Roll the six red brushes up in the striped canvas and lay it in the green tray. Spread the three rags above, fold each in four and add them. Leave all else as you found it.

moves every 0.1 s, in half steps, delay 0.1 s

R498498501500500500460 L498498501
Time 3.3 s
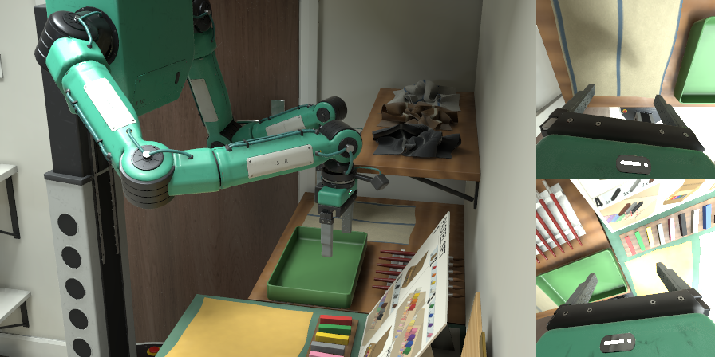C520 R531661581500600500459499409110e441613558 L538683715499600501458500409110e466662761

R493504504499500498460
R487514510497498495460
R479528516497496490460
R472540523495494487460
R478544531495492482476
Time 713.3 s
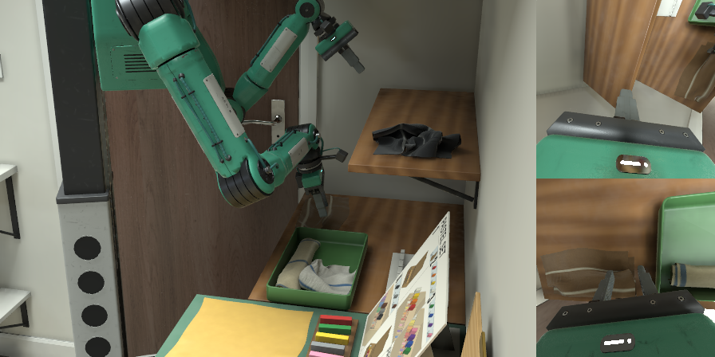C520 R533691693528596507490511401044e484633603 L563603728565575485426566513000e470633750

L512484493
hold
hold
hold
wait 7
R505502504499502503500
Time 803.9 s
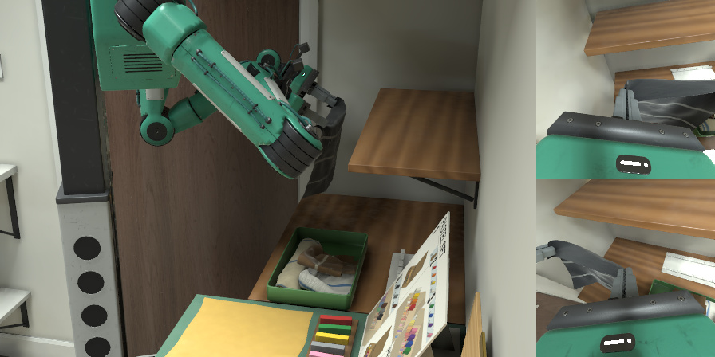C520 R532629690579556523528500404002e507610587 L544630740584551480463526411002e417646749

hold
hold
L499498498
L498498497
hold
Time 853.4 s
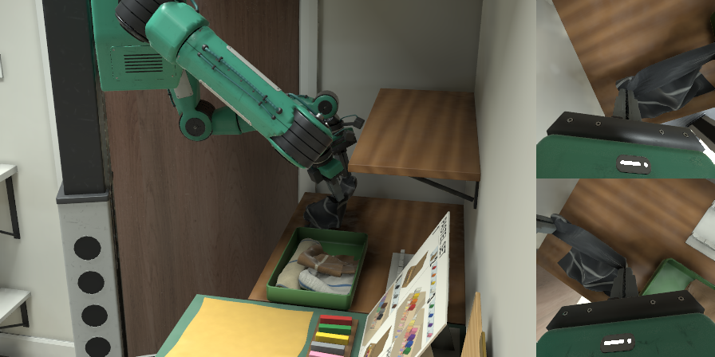C520 R545681690540589522547500412002e512607590 L554683734529595489428514432003e446643750

R535498489507504484500 L536498491488502486500
R532498488507504484500 L534498492486502487500
R532498488506504487500 L533496493486502487500
R527498491506502490500e499498494 L527496494490502490500
R519498494504502491500e501496497 L519496496493502492500
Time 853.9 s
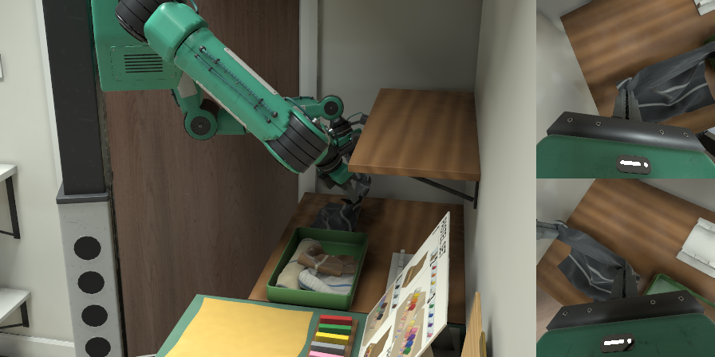C520 R554681688551582526545500410002e510607586 L563683732539589477428514432003e450642750

R509498495e500498500 L509498500
R501498497
L498498501
hold
hold
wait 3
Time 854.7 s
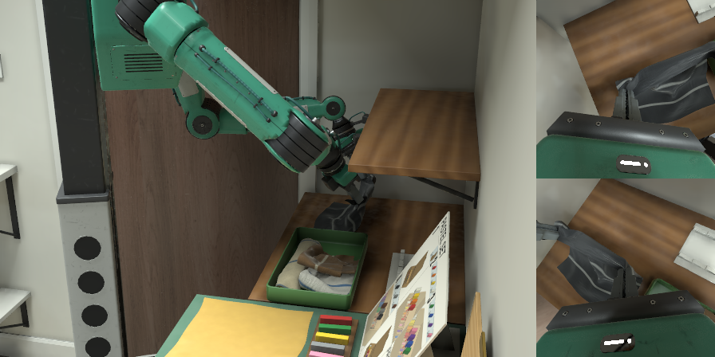C520 R555681687553581526544500410002e509607586 L565683731540588476428514432003e450641750

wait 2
R498504501 L500504500
R498510501499500503500 L502510499501500502500
R497518502498498504500 L504516500502500503500e515498489
R497522502498498504500 L506520499502500503500
R498526504499498505500 L506524499502500503500
R496524505497496506500 L506524499502498503500
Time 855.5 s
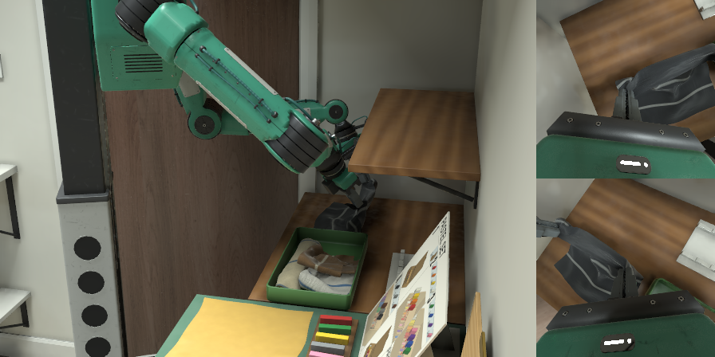C520 R555686687550583525545500411002e509608588 L566687731538589477428513432003e453641748

R491524505497496506500 L500524500503498505500
R485522506497496506500 L494522501506500506500
R479518507497498506500 L489516504506500506500
R474512508497498506500 L484514504504498507500
R473510509497496506500 L481512506504498507500
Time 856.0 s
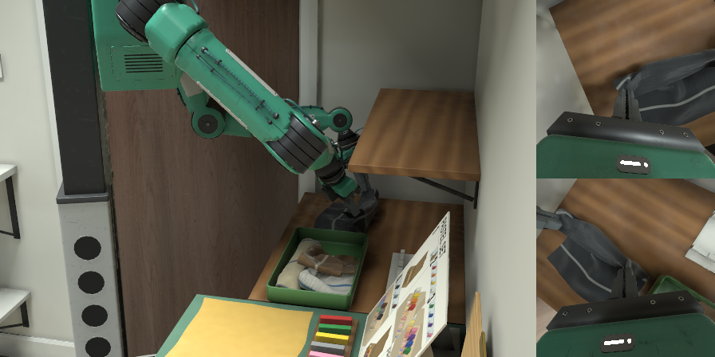C520 R552692689544586524548500412002e509610591 L566693732534592481428512432003e454640748

R471510510497496506500e505500513 L481510506506498506500
R471510510497498506500e504500516 L481508506506500506500
R471510510497498506500 L478508506504500507500
R473508509497498506500 L476508507504500507500
R470506508496496505500 L476506507506498506500
